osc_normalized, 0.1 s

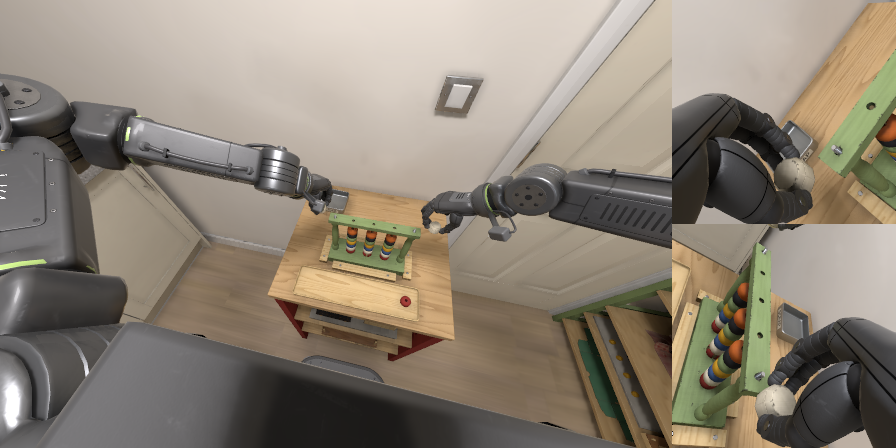R 473 -151 1035, 0 0 -100, 45 89 0, 21, tips 12 22 104, 20 55 105, 5 57 105, -8 36 47, -18 35 43. L 477 130 1035, 0 0 -100, -95 32 0, 21, tips 13 -22 104, 20 -56 105, 5 -56 105, -8 -35 47, -18 -35 42. Base. Head 12 54. Camera 127 15 1468, 57 12 -81, 21 -98 0

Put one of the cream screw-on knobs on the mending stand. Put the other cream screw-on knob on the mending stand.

[-0.018, -0.059, -0.105, 0.002, -0.002, -0.077, 0.85, 0.000, 0.000, 0.000, 0.000, 0.000, 0.000, 0.000, 0.000, 0.000, 0.000, 0.000, 0.000, 0.000, 0.000, 0.000, -0.018, 0.062, -0.103, -0.001, -0.001, -0.072, 0.84, 0.000, 0.000, 0.000, 0.000, 0.000, 0.000, 0.000, 0.000, 0.000, 0.000, 0.000, 0.000, 0.000, 0.000, 0.000, 0.000, 0.000, 0.000, 0.000, 0.000]
